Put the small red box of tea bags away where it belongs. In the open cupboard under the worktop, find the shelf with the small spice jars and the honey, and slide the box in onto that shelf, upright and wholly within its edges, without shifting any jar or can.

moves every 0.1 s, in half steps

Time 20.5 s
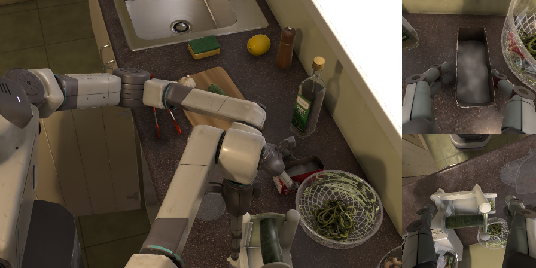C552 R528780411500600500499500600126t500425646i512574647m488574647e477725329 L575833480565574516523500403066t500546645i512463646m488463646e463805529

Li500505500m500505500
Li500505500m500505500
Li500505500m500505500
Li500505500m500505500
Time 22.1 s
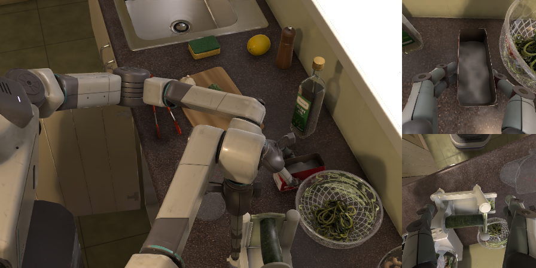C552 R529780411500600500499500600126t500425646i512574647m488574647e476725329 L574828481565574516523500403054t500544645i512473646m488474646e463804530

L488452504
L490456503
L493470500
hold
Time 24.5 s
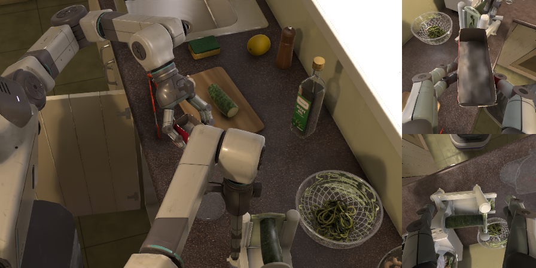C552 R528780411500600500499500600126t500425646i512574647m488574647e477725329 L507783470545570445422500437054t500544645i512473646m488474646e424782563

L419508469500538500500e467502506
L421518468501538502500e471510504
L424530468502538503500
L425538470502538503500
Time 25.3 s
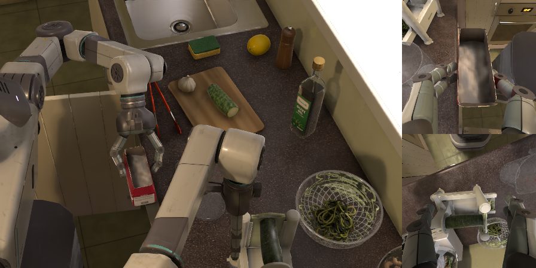C552 R528780411500600500499500600126t500425646i512574647m488574647e477725329 L475804459511573433401500483054t500544645i512473646m488474646e410795562

L448596483503512500500
L458604488
L468606493501498502500
L478606496501492502500
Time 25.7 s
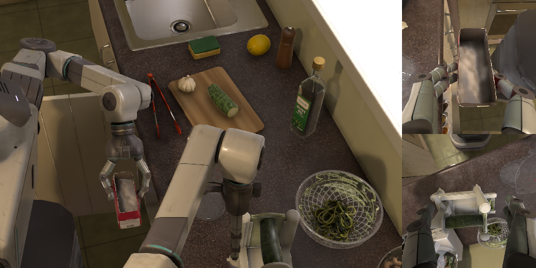C552 R528780411500600500499500600126t500425646i512574647m488574647e477725329 L467827456510574433401500485054t500544645i512473646m488474646e395805557

L481608501502488499500
L485606506502486499500
L485608510501482502500
L487604516501480502500
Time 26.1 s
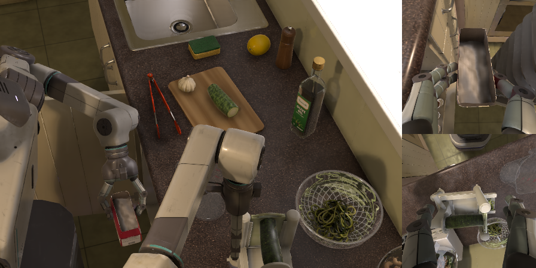C552 R528780411500600500499500600126t500425646i512574647m488574647e477725329 L464851458517574435404500474054t500544645i512473646m488474646e379809551

L487606524500478500500
L489606530502474499500e436510462
L490602539503470500500e441510458
L494594543503468500500e450510460
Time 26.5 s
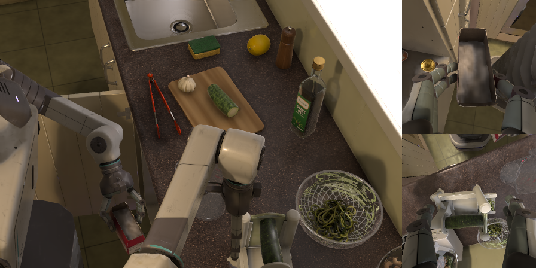C552 R528780411500600500499500600126t500425646i512574647m488574647e477726329 L463873466530575440411500455054t500544645i512473646m488474646e365810544

L499590547503466500500e457514457
L505586548500462500500e463518455
L515568546499462498500e473522455
L519554541499464498500e482526457
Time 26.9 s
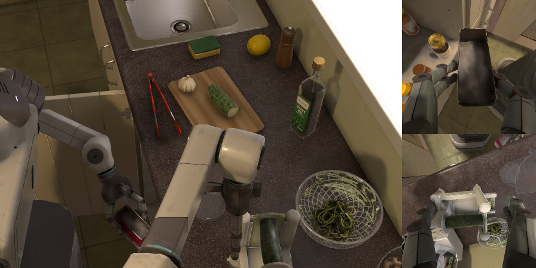C552 R528780411500600500499500600126t500425646i512574647m488574647e477725329 L466891476545574450426500433054t500544645i512473646m488474646e357813534

L521532527499472498500e490526465
L519516516499480498500e496520473
L510504507
hold
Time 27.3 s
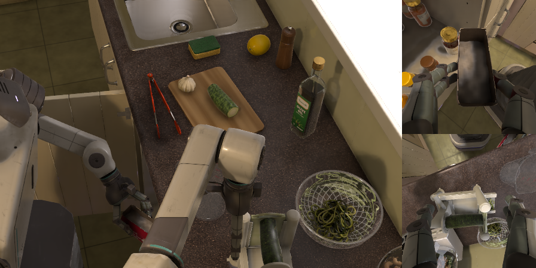C552 R528780411500600500499500600126t500425646i512574647m488574647e477725329 L469895479551574455434500425054t500544645i512473646m488474646e355817529

L497496500
L499494498500498500500
hold
hold
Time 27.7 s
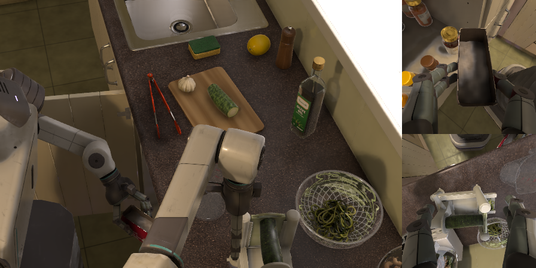C552 R528780411500600500499500600126t500425646i512574647m488574647e477725329 L469895479551574456435500424054t500544645i512473646m488474646e355817529

L503500500502492499500
L506506501500482500500
L503510500499476498500
L501512502498472497500
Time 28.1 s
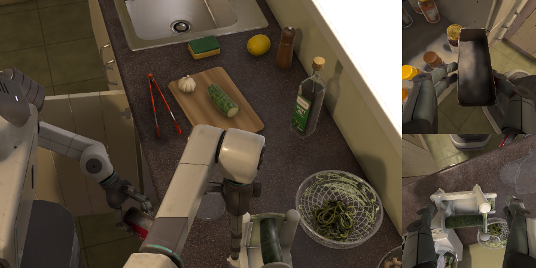C552 R528780411500600500499500600126t500425646i512574647m488574647e477725329 L470897480557573463445500416054t500544645i512473646m488474646e352819523

L503510505497470492500
L510506510496470491500
L527498518496472488500
L546490524496474483500e508528455
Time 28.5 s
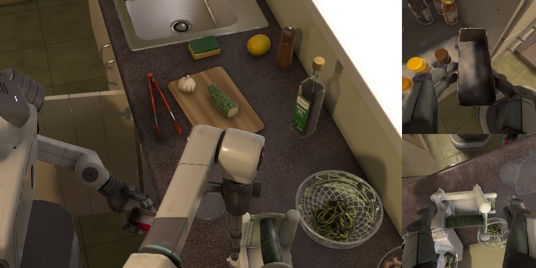C552 R528780411500600500499500600126t500425646i512574647m488574647e477725329 L475898483569567474465500406054t500544645i512473646m488474646e348823512

L562484529495476482500
L570480534495476482500
L576478535497478482500
L576478535497480482500
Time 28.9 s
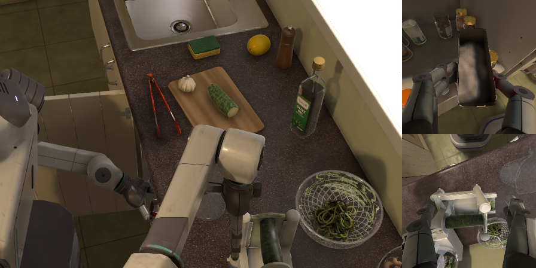C552 R528781411500600500499500600126t500425646i512574647m488574647e477725329 L491895490581557484481500402054t500544645i512473646m488474646e354830506

L577480536497482482500
L577484536498482484500
L579494535500482490500
L575508533501482494500
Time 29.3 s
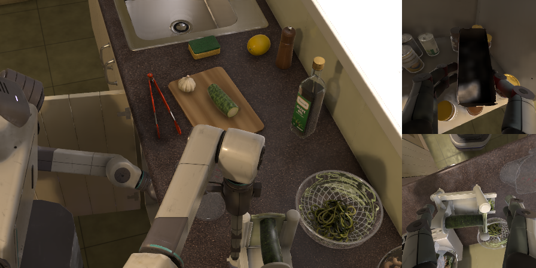C552 R528780411500600500499500600126t500425646i512574647m488574647e477725329 L509893498587549495494500400054t500544645i512473646m488474646e365838501

L566530527502484506500
L551552520500490517500
L544566513498492526500e583534434
L543566516501494529500e591528445
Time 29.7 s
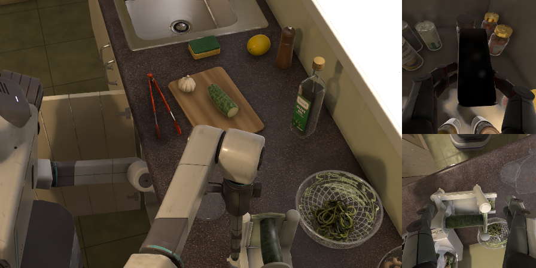C552 R528781411500600500499500600126t500425646i512574647m488574647e477725329 L520906502580560501501500400054t500544645i512473646m488474646e380847488

L554550521500494527500e599522464
L565534530499494523500e606516487
L564530531500492517500e598508497
L550536526499490513500e582502501
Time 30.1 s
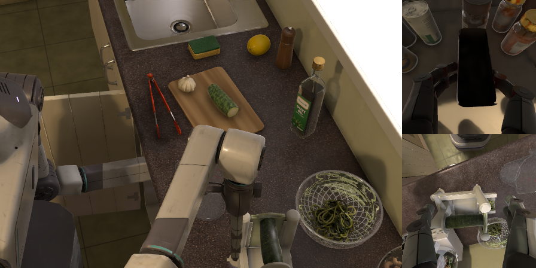C552 R529780411500600500499500600126t500425646i512574647m488574647e477725329 L533915508570572505506501400054t500544645i512473646m488474646e401850483

L528538515499492508500e554500504
L507538507500494503500e530500504
L498532501e516498506
L497520500e512498506
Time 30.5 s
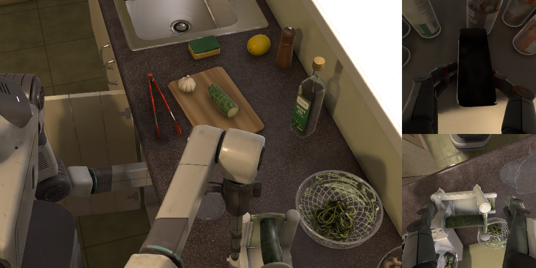C552 R528780411500600500499500600126t500425646i512574647m488574647e477725329 L536924510568573507510500400054t500544645i512473646m488474646e408850484

L497508500
L497504500
hold
hold
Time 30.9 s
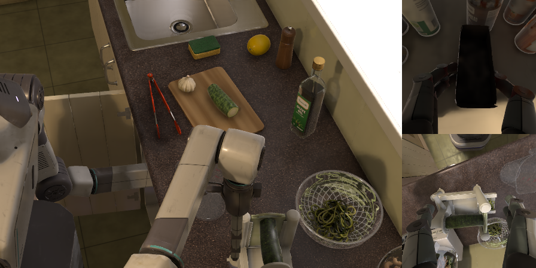C552 R528780411500600500499500600126t500425646i512574647m488574647e477725329 L536925510568573507510500400055t500545645i512473646m488473647e409850484

Lt500488499i500509498m500510497
Lt500496500i500503499m500504499
Lt500501500i500499500m500499500
Lt500501500i500499500m500499500
Lt500501500i500498500m500498500
Lt500502500i500498500m500498500
Lt500505500i500492500m500493500
Lt500511500i500482500m500482500
Lt500514500i500478500m500477500
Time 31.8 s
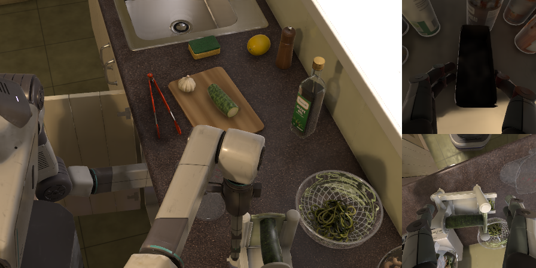C552 R528780411500600500499500600126t500425646i512574647m488574647e477725329 L536925510568573507510500400070t500552645i512464647m488465647e409850484

Lt500510500i500482500m500481500
Lt500504500
Lt500499500
Lt500497500
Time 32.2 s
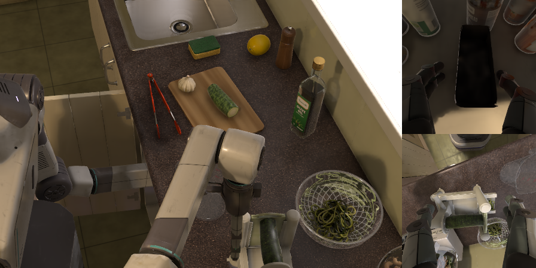C552 R528780411500600500499500600126t500425646i512574647m488574647e477725329 L536925510568573507510500400095t500559645i512446647m488446647e409850484

Lt500496500
L499494498t500496500
L498482494500502497500
L497468490501502492500
L491456487502504489500
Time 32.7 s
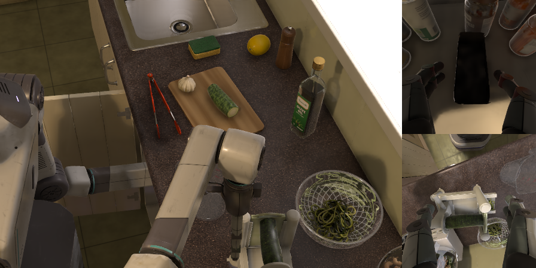C552 R528780411500600500499500600126t500425646i512574647m488574647e477725329 L535921508570571506509501400092t500556645i512446647m488446647e407850484

L480448482501504484500
L460440474501504480500e431498495
L438438468501506477500e407492497
L420440463502506479500
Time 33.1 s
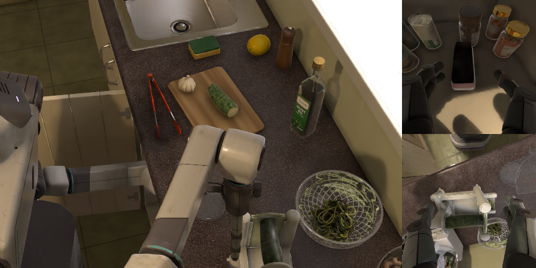C552 R528780411500600500499500600126t500425646i512574647m488574647e477725329 L526908503580560504505501400092t500556645i512446647m488446647e392849483

L412446462502506482500
L408452457501506487500
L404456455499506491500
L406464454499506496500
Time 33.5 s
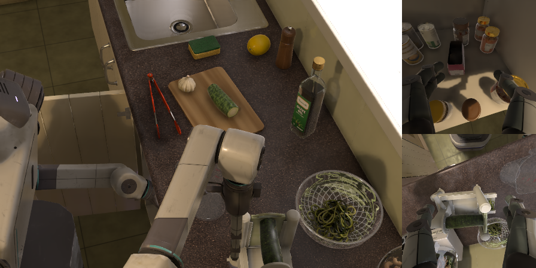C552 R528780411500600500499500600126t500425646i512574647m488574647e477725329 L506899494584554501501500400092t500556645i512446647m488446647e369843484

L402472454
L402482459498504501500
L406492464500504503500
L424498473501502504500
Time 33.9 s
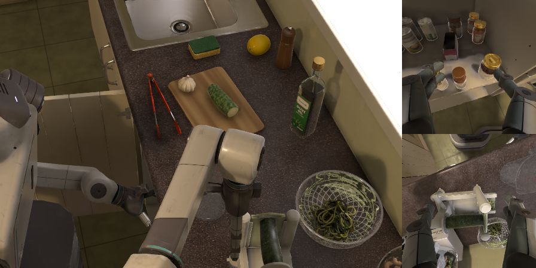C552 R528780411500600500499500600126t500425646i512574647m488574647e477725329 L486896486583555499498500400092t500556645i512446647m488446647e351832485

L445500480
L472500488
hold
L500498500
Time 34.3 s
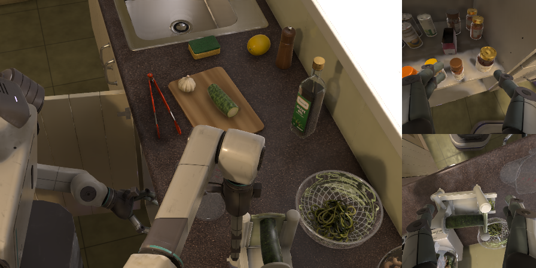C552 R528780411500600500499500600126t500425646i512574647m488574647e477726329 L481896485583556499499501400092t500555645i512446647m488446647e345827484

hold
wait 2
L498498501
hold
hold
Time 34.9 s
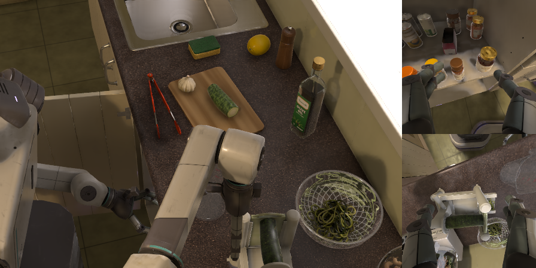C552 R528780411500600500499500600126t500425646i512574647m488574647e477725329 L481896485583556499498500400092t500555645i512446647m488446647e345827485

hold
hold
hold
hold
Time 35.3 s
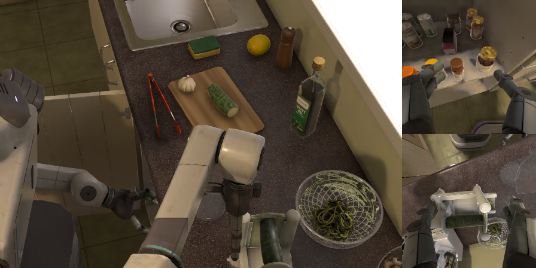C552 R528780411500600500499500600126t500425646i512574647m488574647e477725329 L481896485583556499498500400092t500555645i512446647m488446647e345827485

hold
hold
hold
hold
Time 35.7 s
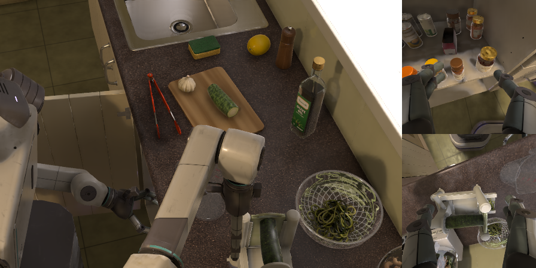C552 R528780411500600500499500600126t500425646i512574647m488574647e477725329 L481896485583556499498500400092t500555645i512446647m488446647e345827485

done
